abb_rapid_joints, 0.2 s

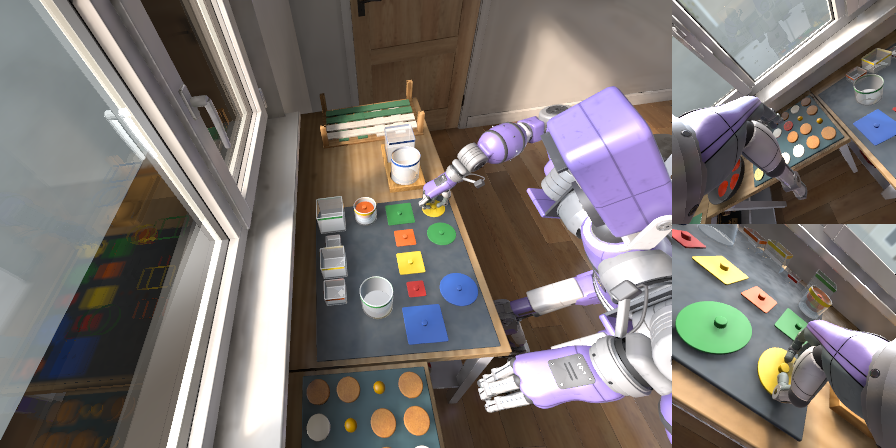R joints 141 117 -117 137 -118 50 -157, 364 -374 12, 4 0 -100, 100 9 4, 10, tips 17 29 107, 18 65 108, 6 43 74, -10 40 65. L joints 156 71 -67 120 97 -106 50, 406 271 339, 0 0 -100, -100 0 0, 96, tips 15 12 123, 21 -106 124, 4 -106 125, -13 -107 122. Torso joints 285. Base. Camera 626 380 915, 8 -63 -77, -99 5 -13
T_ROB_R: MoveAbsJ [141.2,117.4,-116.9,137.5,-118.2,50.0,-157.3], vmax, fine, tool0;
T_ROB_R: g_MoveTo 9.9;
T_ROB_R: Set_thumb [17.1,29.3,106.6];
T_ROB_R: Set_index [17.6,65.0,107.8];
T_ROB_R: Set_middle [6.0,43.5,74.4];
T_ROB_R: Set_ring [-10.0,40.5,65.5];
T_ROB_L: MoveAbsJ [156.4,71.0,-66.9,120.4,97.3,-106.1,50.1], vmax, fine, tool0;
T_ROB_L: g_MoveTo 96.0;
T_ROB_L: Set_thumb [15.1,12.0,123.1];
T_ROB_L: Set_index [21.1,-105.7,124.2];
T_ROB_L: Set_middle [4.0,-106.2,125.3];
T_ROB_L: Set_ring [-12.5,-106.9,121.5];
Set_torso [284.9];
Set_base [0.0,0.0,0.0];

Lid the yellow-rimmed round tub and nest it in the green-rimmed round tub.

T_ROB_R: MoveAbsJ [141.6,117.3,-118.4,137.1,-119.3,49.4,-157.1], vmax, fine, tool0;
T_ROB_R: g_MoveTo 10.0;
T_ROB_R: Set_thumb [17.2,29.2,107.5];
T_ROB_R: Set_index [17.6,64.9,107.7];
T_ROB_R: Set_middle [6.0,43.5,74.5];
T_ROB_R: Set_ring [-10.0,40.8,65.1];
T_ROB_L: MoveAbsJ [156.2,71.0,-67.0,120.5,97.2,-105.9,50.2], vmax, fine, tool0;
Set_base [0.1,0.1,0.0];
